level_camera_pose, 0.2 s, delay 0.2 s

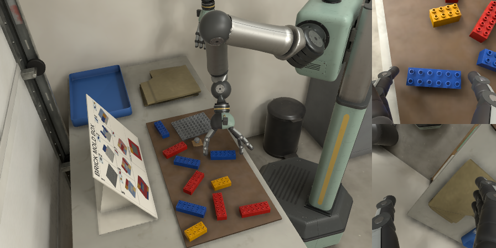R 69 705 1487, 0 100 0, -52 0 -85, 126, tips 0 -75 145, 23 74 147, 0 74 147, -23 74 147. L 93 896 917, 0 80 -61, -100 1 2, 116, tips 0 68 145, 23 -102 129, 0 -66 147, -23 -102 129. Base. Camera 938, -4 64 77, 100 6 0
R517676622500600500448500415126t500500500i500500500m500500500r500500500 L523724479500580439400501502116t500500500i500500500m500500500r500500500 B500500500

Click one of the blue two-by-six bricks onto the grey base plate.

R517676621500600500448500415126 L523719479499593463401503510117
